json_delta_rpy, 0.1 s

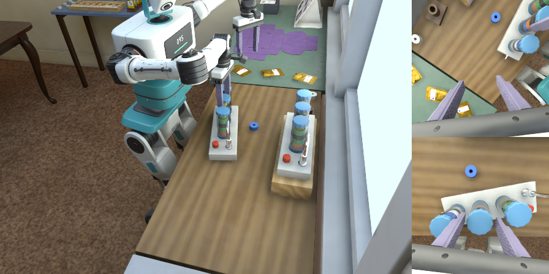R 311 31 171, 0 0 -100, 4 -100 0, 69. L 320 286 273, 0 0 -100, -57 -82 0, 74. Base. Camera 795 -985 946, -38 65 -66, 89 45 -7

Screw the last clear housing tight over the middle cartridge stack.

{"right": {"grip": 0.23}}
